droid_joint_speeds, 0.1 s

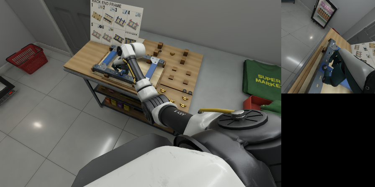R joints 35 0 72 23 -77 -39, 603 -162 94, 1 0 -100, 77 63 1, 16, tips 17 25 107, 17 69 108, 6 44 74, -10 40 66, -21 39 59. Torso joints 440. Base. Head -26 57. Camera 56 -33 709, 48 -23 -84, -44 -90 0

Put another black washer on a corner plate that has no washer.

[-0.42, 0.16, 0.75, -0.18, -0.10, 0.67, 0.83, 0.000, 0.000, 0.000, 0.000, 0.000, 0.000, 0.000, 0.000, 0.000, 0.000, 0.000, 0.000, 0.000, 0.000, 0.000, 0.000, 0.000, 0.000, 0.00, 0.00, 0.00]
